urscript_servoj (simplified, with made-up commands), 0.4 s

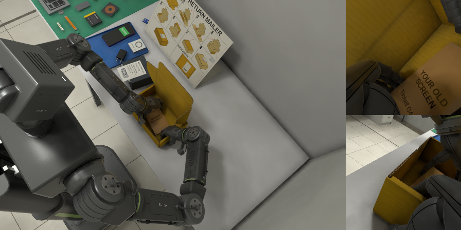R joints 41 38 -68 84 95 -69 -62, 396 -116 775, -28 -3 -96, -12 99 0, 17, tips 13 24 105, 17 54 106, 3 54 105, -11 55 102, -23 56 92. L joints 45 29 -92 104 7 -71 84, 433 33 765, 1 0 -100, -99 13 -1, 73, tips 13 5 104, 18 -80 105, 4 -81 105, -11 -81 102, -23 -75 92. Torso joints 761. Base. Camera 121 -323 1934, 30 23 -93, 79 -60 11
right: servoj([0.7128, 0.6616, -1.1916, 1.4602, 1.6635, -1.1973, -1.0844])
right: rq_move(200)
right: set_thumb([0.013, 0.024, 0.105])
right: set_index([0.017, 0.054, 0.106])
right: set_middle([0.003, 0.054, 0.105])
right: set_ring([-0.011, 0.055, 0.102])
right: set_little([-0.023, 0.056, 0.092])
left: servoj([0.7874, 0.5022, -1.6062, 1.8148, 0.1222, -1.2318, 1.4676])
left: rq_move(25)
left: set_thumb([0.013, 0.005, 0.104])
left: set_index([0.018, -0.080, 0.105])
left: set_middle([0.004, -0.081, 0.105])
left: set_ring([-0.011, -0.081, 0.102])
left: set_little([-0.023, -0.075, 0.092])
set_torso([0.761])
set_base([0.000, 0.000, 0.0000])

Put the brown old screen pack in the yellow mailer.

right: servoj([0.7130, 0.6607, -1.1914, 1.4583, 1.6642, -1.1979, -1.0854])
right: set_thumb([0.012, 0.024, 0.105])
left: servoj([0.7860, 0.5023, -1.6056, 1.8118, 0.1230, -1.2285, 1.4673])
left: rq_move(10)
left: set_thumb([0.013, 0.008, 0.104])
left: set_index([0.018, -0.082, 0.105])
left: set_middle([0.004, -0.084, 0.105])
left: set_ring([-0.011, -0.083, 0.102])
left: set_little([-0.023, -0.078, 0.090])
set_base([0.000, 0.000, 0.0001])
